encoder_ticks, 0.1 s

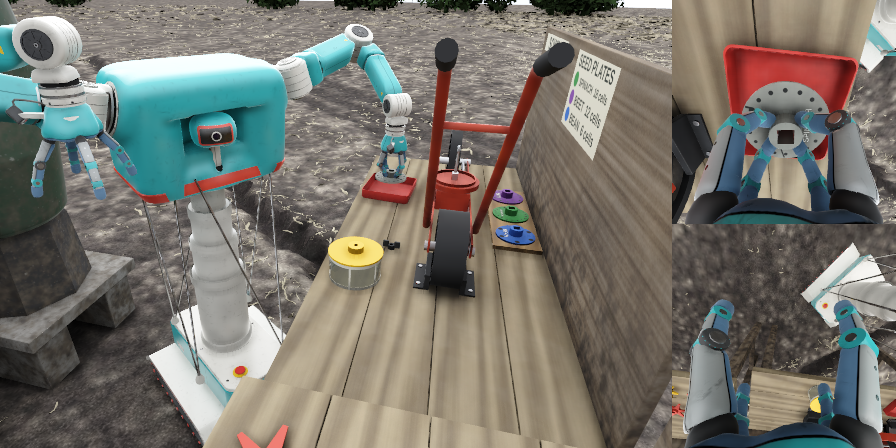R joints 91 99 -59 129 119 -98 -35, 318 -347 1017, 1 0 -100, 0 100 0, 126, tips 0 -73 123, 72 0 123, 0 72 123, -72 0 123. L joints 97 123 -124 128 -93 59 -81, 245 521 790, 0 0 -100, -18 -98 0, 29, tips 0 25 122, 21 0 123, 0 -18 122, -19 0 122. Torso joints 343. Base. Camera 1101 -482 1302, -66 59 -47, 66 75 1
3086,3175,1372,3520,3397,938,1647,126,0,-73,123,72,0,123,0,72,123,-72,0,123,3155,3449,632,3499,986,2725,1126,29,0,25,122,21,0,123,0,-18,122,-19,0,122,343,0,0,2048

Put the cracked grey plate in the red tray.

3086,3175,1372,3520,3397,938,1648,126,0,-73,123,72,0,123,0,72,123,-72,0,123,3138,3432,611,3489,973,2688,1129,14,0,19,120,7,4,116,1,-11,119,-9,4,118,343,0,0,2048
